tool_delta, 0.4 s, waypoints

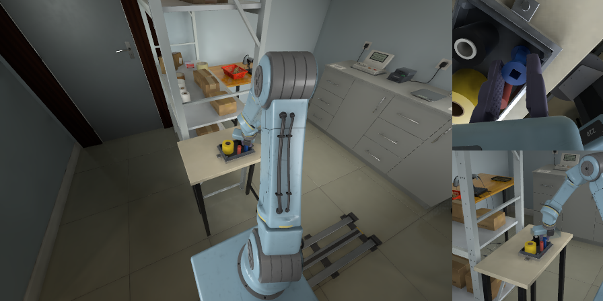R 115 555 589, 12 95 28, 93 -1 -36, 24. Camera 610, 0 71 70, 100 0 0

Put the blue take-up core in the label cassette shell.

R500500501500500500515
